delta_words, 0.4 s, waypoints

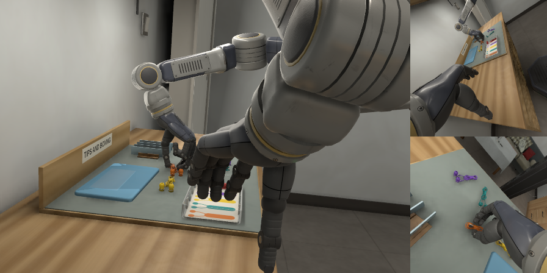R -59 286 985, -15 99 -1, 99 15 5, 16, tips 15 31 124, 24 61 125, 6 63 125, -10 40 66, -21 39 59. L 53 168 383, -6 98 19, 30 20 -93, 96, tips 15 12 123, 21 -106 124, 4 -106 125, -13 -107 122, -28 -104 102. Base. Camera 313, 2 21 98, 100 -8 0

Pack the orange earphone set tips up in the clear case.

R left 1 down 2 tipaway 0 close 16t500503499i500496499m500496499r500500500l499500500 L right 0 B500500500
